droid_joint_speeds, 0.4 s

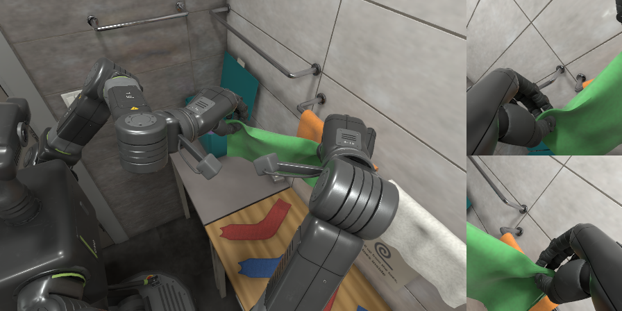R joints 105 40 -45 67 95 -77 -12, 571 -220 1399, 37 37 -85, 60 60 52, 2, tips 14 42 122, 21 59 125, 4 58 125, -12 51 121, -28 55 109. L joints 136 -10 -83 72 54 -116 86, 454 -80 1399, 56 26 -79, -72 -33 -61, 1, tips 18 -42 123, 21 -59 125, 4 -56 124, -13 -53 122, -28 -55 109. Torso joints 318. Base. Camera 258 -457 1755, 31 61 -73, 90 -44 0

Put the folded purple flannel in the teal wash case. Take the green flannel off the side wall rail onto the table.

[-0.02, -0.06, 0.25, 0.04, -0.17, -0.16, 0.06, 1.00, 0.000, 0.000, 0.000, 0.000, 0.000, 0.000, 0.000, 0.000, 0.000, 0.000, 0.000, 0.000, 0.000, 0.000, 0.000, 0.13, 0.00, -0.04, 0.01, 0.11, 0.01, 0.03, 1.00, 0.000, 0.000, 0.000, 0.000, 0.000, 0.000, 0.000, 0.000, 0.000, 0.000, 0.000, 0.000, 0.000, 0.000, 0.000, -0.091, 0.000, 0.000, 0.000]
